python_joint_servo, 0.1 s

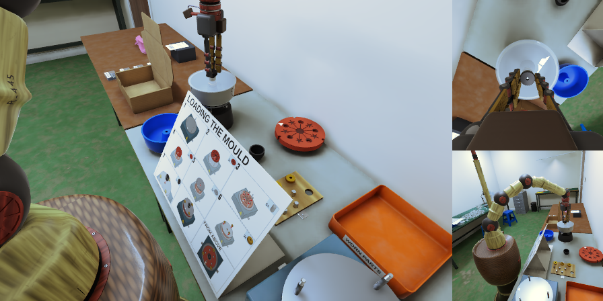R joints -31 38 19 63 0 60 97, 660 375 226, 0 0 -100, -91 -40 0, 34. Torso joints 246. Base. Camera 141 -269 613, 49 54 -69, 74 -67 1
arm.servo_j([-0.535, 0.662, 0.334, 1.101, 0.001, 1.042, 1.689])
arm.gripper.move(0.034)
torso.move(0.246)
base.move(0.000, 0.000, 0.000)

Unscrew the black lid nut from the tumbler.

arm.servo_j([-0.536, 0.663, 0.333, 1.098, -0.002, 1.046, 1.176])
arm.gripper.move(0.000)
